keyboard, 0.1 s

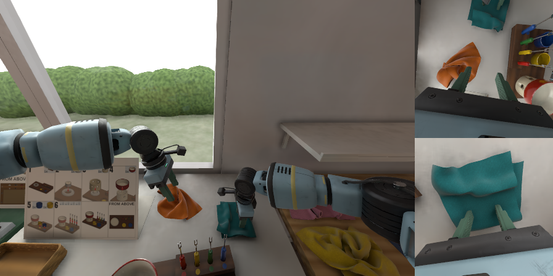R 136 560 344, 1 100 1, 0 -1 100, 50. L -120 387 335, 29 96 -1, -1 -1 -100, 55. Base. Head 0 29. Camera 576, 0 48 88, 100 0 0

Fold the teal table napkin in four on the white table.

R> f2
